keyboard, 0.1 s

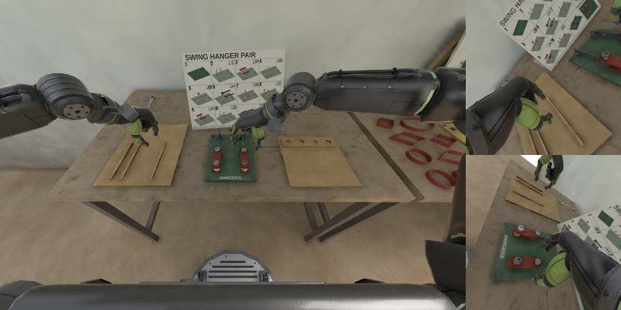R 47 368 358, 1 100 0, -90 1 43, 61, tips 15 10 125, 24 86 125, 6 87 125, -10 40 66, -21 39 59. L -266 350 367, 0 100 0, -26 0 -97, 22, tips 15 -21 124, 15 -72 125, 7 -44 74, -10 -40 66, -21 -39 59. Base. Head 0 50. Camera 463, 0 77 64, 100 0 0

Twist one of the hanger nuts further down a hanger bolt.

R> d1 f1 w1 k1 q8 x20 thumb 0 2 0 index 0 -3 0 middle 0 -5 0 L> x1
